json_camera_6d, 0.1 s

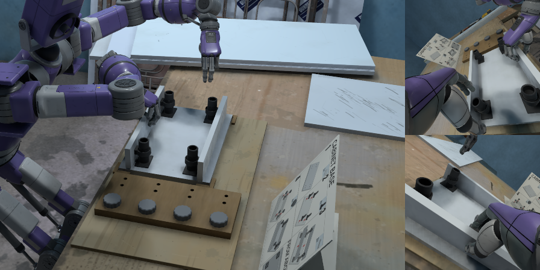R -179 -46 2029, -2 84 55, 98 12 -15, 12, tips 14 33 125, 23 59 125, 6 59 125, -10 43 56. L 11 -208 2108, -4 84 54, -14 -54 83, 68, tips 15 -5 124, 24 -88 125, 7 -88 125, -10 -40 66. Base. Camera 1941, 5 -84 -55
{"right": {"position": [-0.179, -0.046, 2.029], "rotation": [0.195, -0.535, 0.822, 0.981, 0.125, -0.151], "gripper": 0.012, "thumb": [0.014, 0.033, 0.125], "index": [0.023, 0.059, 0.125], "middle": [0.006, 0.059, 0.125], "ring": [-0.010, 0.043, 0.056]}, "left": {"position": [0.011, -0.208, 2.108], "rotation": [-0.990, 0.040, -0.138, -0.138, -0.543, 0.828], "gripper": 0.068, "thumb": [0.015, -0.005, 0.124], "index": [0.024, -0.088, 0.125], "middle": [0.007, -0.088, 0.125], "ring": [-0.010, -0.040, 0.066]}, "base": [0.000, 0.000, 0.000]}

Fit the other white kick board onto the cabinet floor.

{"right": {"position": [-0.179, -0.043, 2.031], "rotation": [0.195, -0.537, 0.821, 0.981, 0.124, -0.152], "gripper": 0.000, "thumb": [0.015, 0.054, 0.117], "index": [0.022, 0.050, 0.121], "middle": [0.006, 0.049, 0.121], "ring": [-0.010, 0.043, 0.056]}, "left": {"position": [0.011, -0.208, 2.108], "rotation": [-0.990, 0.040, -0.138, -0.138, -0.543, 0.828], "gripper": 0.068, "thumb": [0.015, -0.005, 0.124], "index": [0.024, -0.088, 0.125], "middle": [0.006, -0.088, 0.125], "ring": [-0.010, -0.040, 0.066]}, "base": [0.000, 0.000, 0.000]}
